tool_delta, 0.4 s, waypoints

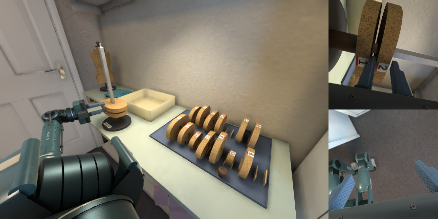R 438 203 -191, 0 100 0, 64 0 -77, 110. L -328 292 573, 82 0 57, 0 -100 1, 27. Base. Head 50 28. Camera 425, 0 47 88, 100 0 0

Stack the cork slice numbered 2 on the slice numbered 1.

R500500500 L477516456504493506499 B500500500 E500500
